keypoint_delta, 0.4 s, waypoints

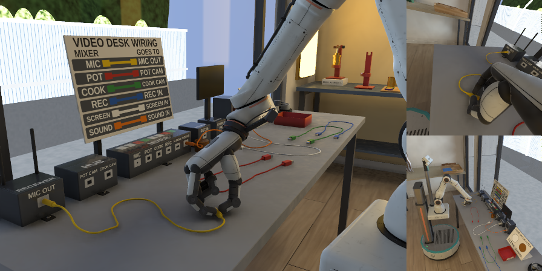R 31 371 726, 12 94 -33, -94 0 -35, 0, tips 25 52 155, 26 77 157, 10 64 89, -14 61 79, -31 59 72. Base. Camera 372, 0 25 97, 100 0 0

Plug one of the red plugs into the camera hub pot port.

R500500500504500502496500499t500498500i500503500r500500500l501500500 B500500500
